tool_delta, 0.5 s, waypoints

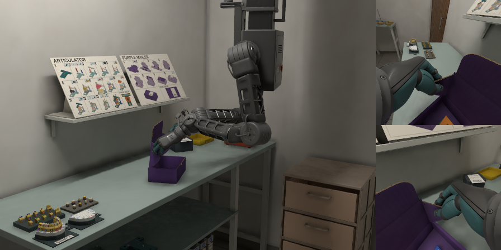R -100 507 2128, -64 75 -16, -24 0 97, 0, tips 14 41 124, 24 52 125, 5 54 125, -10 43 56. L -149 514 1897, -51 75 42, 61 -2 79, 0, tips 15 -39 124, 24 -52 126, 7 -53 124, -10 -43 55. Base. Camera 671, 0 20 98, 100 0 0

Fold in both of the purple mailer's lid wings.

R491477501506513542500t505516493i498493497m500490495r500499500 L489522504496514460500t501485494i497511495m499506498r500501501 B500500500
